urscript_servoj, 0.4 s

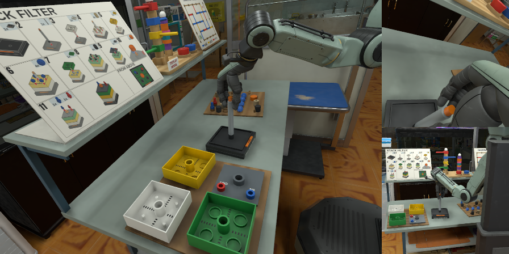R joints -39 22 90 -31 -100 65, 577 285 180, -6 5 -100, 82 -56 -8, 27, tips 20 33 148, 31 80 150, 8 79 150, -13 49 80. Torso joints 835. Base. Camera 316 914 494, 50 -70 -50, -85 -52 -12
servoj([-0.6849, 0.3781, 1.5770, -0.5464, -1.7439, 1.1301])
rq_move(194)
set_thumb([0.020, 0.033, 0.148])
set_index([0.031, 0.080, 0.150])
set_middle([0.008, 0.079, 0.150])
set_ring([-0.013, 0.049, 0.080])
set_torso([0.835])
set_base([0.000, 0.000, 0.0000])

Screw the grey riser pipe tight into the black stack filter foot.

servoj([-0.6044, 0.2855, 1.7174, -0.3313, -1.5391, 0.5847])
rq_move(203)
set_thumb([0.020, 0.034, 0.148])
set_index([0.031, 0.077, 0.150])
set_middle([0.008, 0.078, 0.150])
set_ring([-0.013, 0.049, 0.079])
